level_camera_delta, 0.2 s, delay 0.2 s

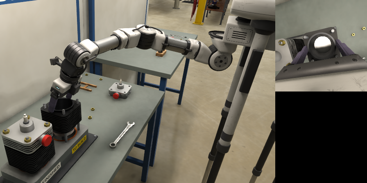R -253 478 751, -35 93 14, 36 -1 93, 94. Base. Camera 695, 4 48 88, 100 -8 0

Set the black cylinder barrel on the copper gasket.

R501520501500500500490
